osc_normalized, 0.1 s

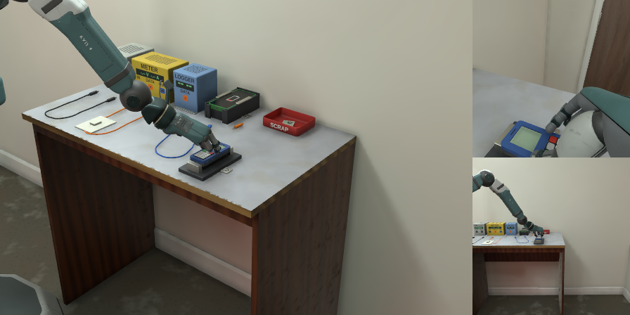R 640 393 853, 7 58 -81, 99 -10 2, 18, tips 16 24 125, 15 69 125, 7 45 63. Base. Camera 1404 -716 1538, -46 75 -47, 85 53 0

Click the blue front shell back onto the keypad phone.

[-0.001, 0.001, 0.028, 0.000, 0.000, 0.000, 0.94, 0.000, 0.000, 0.000, 0.000, 0.000, 0.000, 0.000, 0.000, 0.000, 0.000, 0.000, 0.000]
